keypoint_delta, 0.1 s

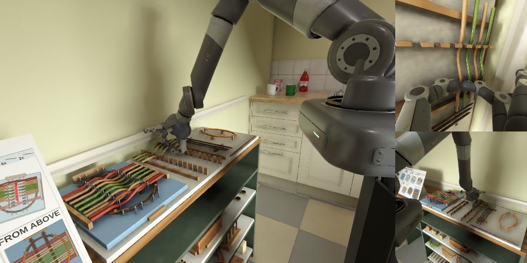R -141 348 866, -43 83 36, -70 -56 45, 0, tips 0 -13 158, 30 119 162, 0 11 160, -30 117 163. Base. Camera 390, -1 31 95, 100 4 0

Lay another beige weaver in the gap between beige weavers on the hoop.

R500500500497498502503503498t500502499i500494504m500495498r500494504 B500500500
